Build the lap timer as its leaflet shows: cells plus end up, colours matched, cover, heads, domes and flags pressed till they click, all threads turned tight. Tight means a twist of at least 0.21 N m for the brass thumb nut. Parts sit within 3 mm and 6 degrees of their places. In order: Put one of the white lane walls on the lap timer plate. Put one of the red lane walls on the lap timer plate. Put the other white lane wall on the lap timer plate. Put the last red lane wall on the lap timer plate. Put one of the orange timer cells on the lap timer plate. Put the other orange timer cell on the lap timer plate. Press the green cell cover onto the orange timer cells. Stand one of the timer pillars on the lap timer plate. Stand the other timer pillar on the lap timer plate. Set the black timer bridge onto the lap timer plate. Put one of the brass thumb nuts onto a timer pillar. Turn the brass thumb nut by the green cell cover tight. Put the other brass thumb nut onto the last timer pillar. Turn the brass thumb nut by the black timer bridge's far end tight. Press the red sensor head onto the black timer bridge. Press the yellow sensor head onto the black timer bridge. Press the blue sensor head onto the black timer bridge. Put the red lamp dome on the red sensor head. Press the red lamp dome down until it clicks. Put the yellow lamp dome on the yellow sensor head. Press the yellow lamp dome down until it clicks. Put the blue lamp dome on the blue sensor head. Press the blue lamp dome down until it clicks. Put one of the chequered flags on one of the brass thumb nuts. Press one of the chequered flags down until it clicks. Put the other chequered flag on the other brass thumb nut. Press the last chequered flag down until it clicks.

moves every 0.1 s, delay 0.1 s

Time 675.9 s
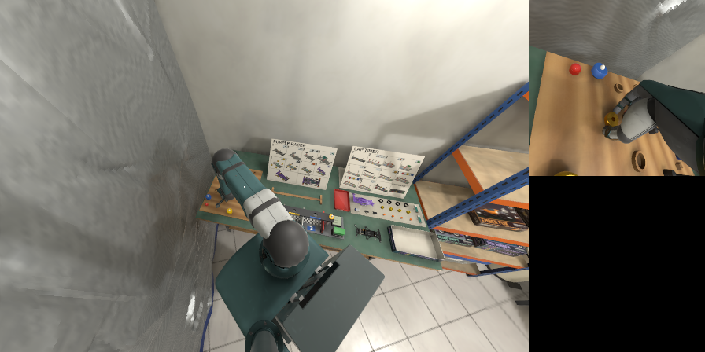C554 R433758392502600501442500581017t516524624i515569626m507544574e464620351

Rt499503500i500494500
Rt499500500i500498499
Rt500505499i501494498m500500499
R501501500t501510498i502489497m500500497
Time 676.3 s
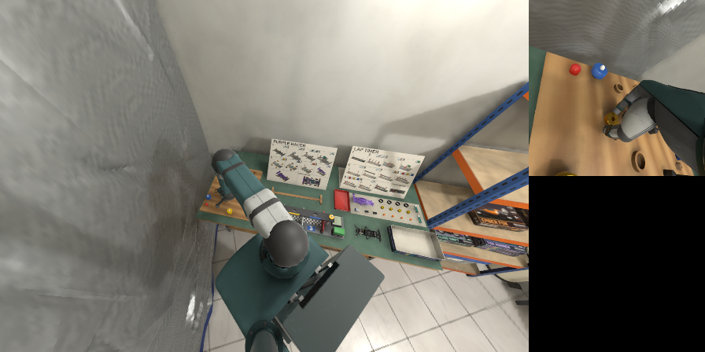C554 R433758392502600501442500581014t515526624i515565626m507544574e465620351

R500499500t501513497i502487497
R500492500m500500497
R502483499500501500500t501514496i501487496m500500497
R514472495500502500500m500500497
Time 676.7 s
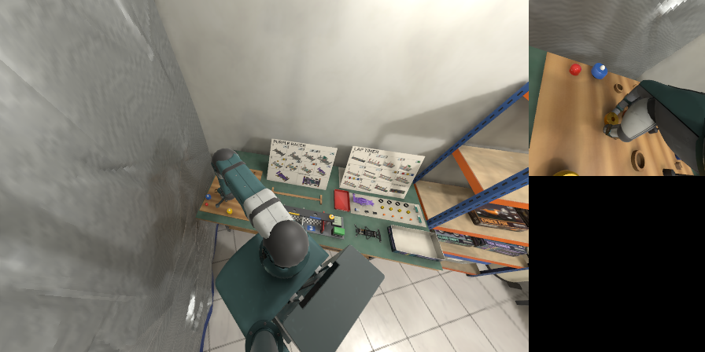C554 R433757392502600501442500581012t515527624i516563625m507544571e465619351

R528465491500504500500t501513497i502487496m500500497
R542465486500506500500
R552469481500508500500m500500497
R556472480500509500500
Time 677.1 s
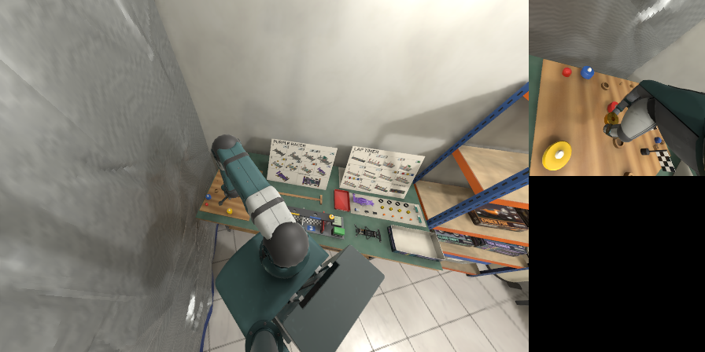C554 R444743388501600502446499584011t516527624i515563625m507544568e469604353

R558472480499510499500m500500497
R559472480499511499500
R559472480500512500500m500501498
R556473481500513500500
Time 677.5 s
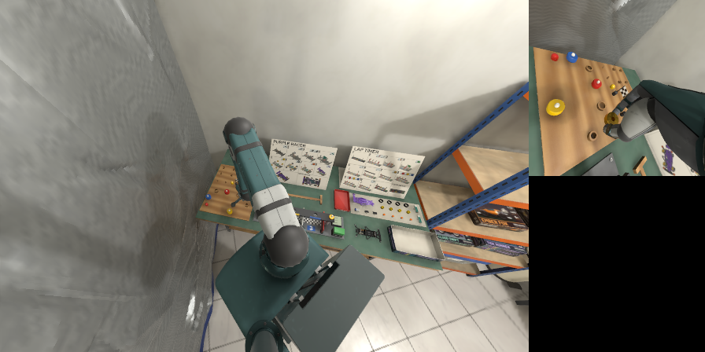C554 R469731379502600501460500592011t516527624i515564625m507544564e482590356

R551476483499512499500
R538483488499509499500
R524490493500506499500
R512496497
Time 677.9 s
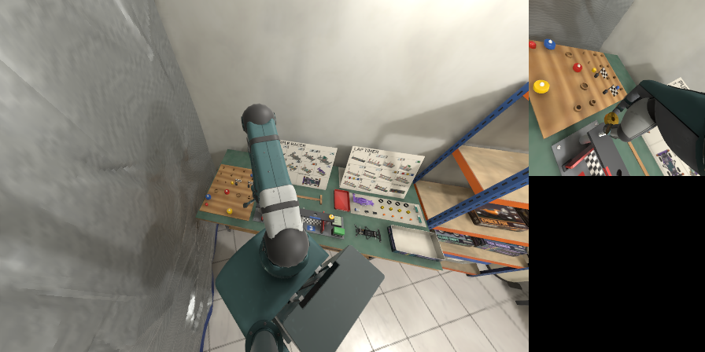C554 R489720371502600501476500597012t516527624i515564625m507545563e495580356

R505499499
hold
hold
hold
